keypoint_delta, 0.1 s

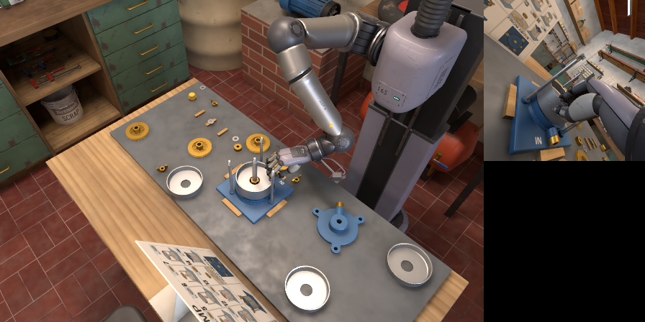R 65 813 591, -52 85 -8, -84 -52 -17, 0, tips 14 33 104, 18 48 106, 4 45 106, -11 49 103. Base. Camera 1755, -2 78 62, 100 3 0

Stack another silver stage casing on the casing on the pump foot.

R500501500506503501494496499t499495500i500504499m500506499r500505499
